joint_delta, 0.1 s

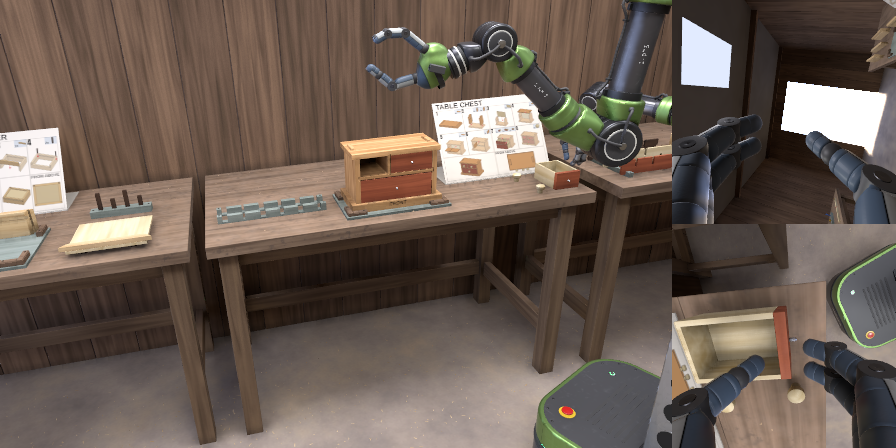R joints 0 -11 104 -21 -55 -149, 461 -258 907, 3 -3 -100, -91 42 -4, 35, tips 0 -27 145, 12 26 147, -12 25 147. L joints 55 0 135 1 -71 0, 391 664 1353, 56 79 25, 15 21 -97, 40, tips 0 29 145, 12 -28 147, -12 -28 147. Torso joints 780. Base. Camera -441 1397 1489, 74 -54 -41, -61 -79 -5

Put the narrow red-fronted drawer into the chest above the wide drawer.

R514518485535486472501t500500500i500500500m500500500 L501499501501500499500i500500500m500500500 B500500500
